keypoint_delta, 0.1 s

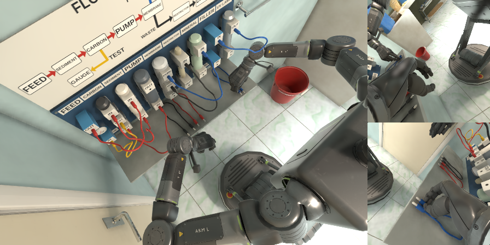R 182 949 558, -1 100 0, -74 0 -67, 1, tips 16 38 123, 23 55 125, 7 53 126, -10 41 59, -21 41 54. L 2 908 223, 0 100 0, -89 0 -46, 21, tips 15 -29 125, 24 -65 126, 6 -65 125, -10 -40 67, -22 -39 60. Base. Camera 972, -10 92 37, 99 11 0

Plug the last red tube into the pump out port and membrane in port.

R505503504498500497505500503t500503499i500500500m499496498r500500499l500500500 L500500500496500498504500502t500500500i500500500m500500500r499500501l500500500 B500500500
